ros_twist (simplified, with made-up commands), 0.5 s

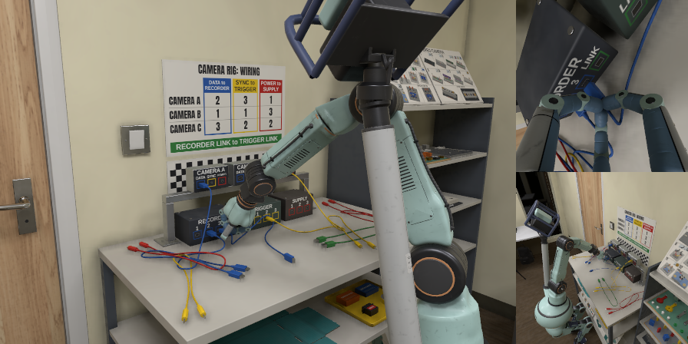R 537 153 884, 63 1 -78, -77 -9 -63, 1, tips 0 -7 130, 8 4 133, -9 4 132. Base. Camera -403 773 1296, 77 -61 -20, -62 -79 0

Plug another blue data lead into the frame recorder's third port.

twist: {linear: {x: 0.011, y: 0.000, z: 0.001}, angular: {x: 0.00, y: 0.00, z: 0.00}}
gripper: {position: 0.000}
thumb: {thumb_x: 0.000, thumb_y: 0.000, thumb_z: 0.000}
index: {index_x: 0.000, index_y: 0.000, index_z: 0.000}
middle: {middle_x: 0.000, middle_y: 0.000, middle_z: 0.000}
cmd_vel: {linear: {x: 0.000, y: 0.000}, angular: {z: 0.000}}
